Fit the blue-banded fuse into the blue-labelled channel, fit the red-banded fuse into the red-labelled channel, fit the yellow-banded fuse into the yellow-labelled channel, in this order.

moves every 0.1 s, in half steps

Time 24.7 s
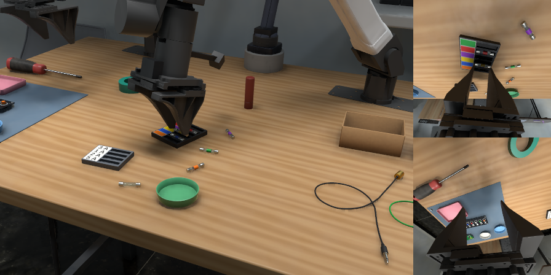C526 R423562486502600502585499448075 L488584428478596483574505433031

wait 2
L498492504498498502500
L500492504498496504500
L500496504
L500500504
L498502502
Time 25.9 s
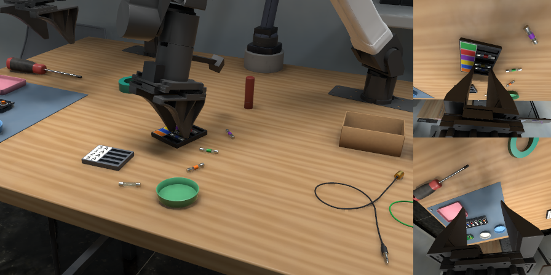C526 R423562486502600502585499448075 L488585429477596483575506434031

hold
hold
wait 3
L498482500
L498466498498500502500
L501448494498498504500
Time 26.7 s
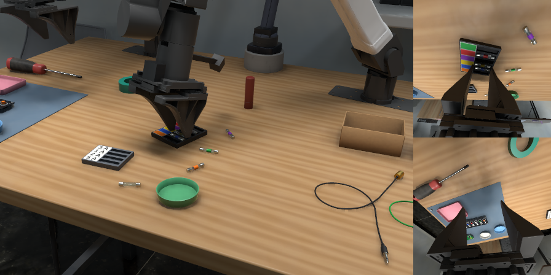C526 R423562486502600502585499448075 L488585429478596483575505434036

L505434488
L519410486
L536392481497500506500
L546392480
L546408484
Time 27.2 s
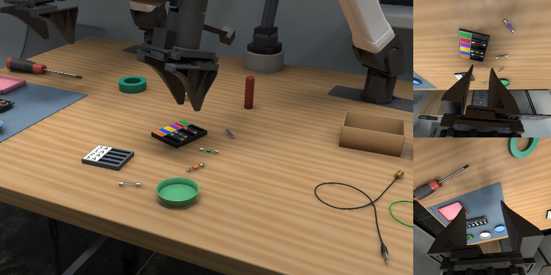C526 R423562486502600502585499448075 L494570426477596482575506434036

L537432489
L527452494500502502500
L516466496
hold
hold
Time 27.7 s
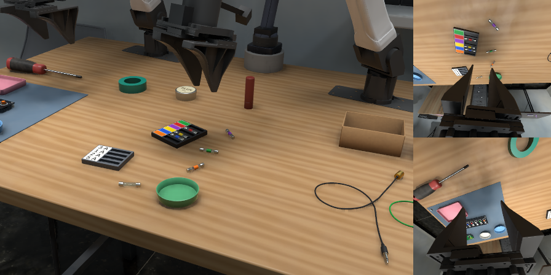C526 R423562486502600502585499448075 L500563425478596483575505434036

L498480498
hold
hold
hold
hold
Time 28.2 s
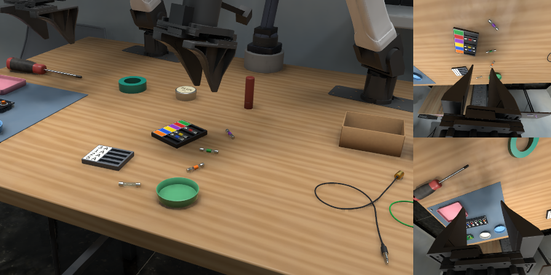C526 R423562486502600502585499448075 L500563425478596483575505434036

hold
hold
hold
hold
hold
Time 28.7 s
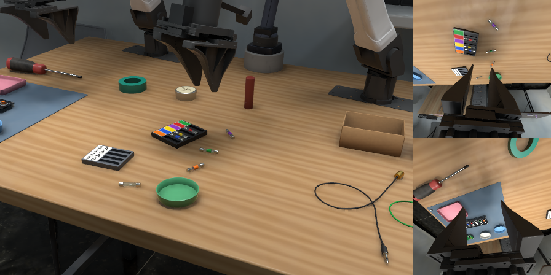C526 R423562486502600502585499448075 L500563425478596483575505434036

done
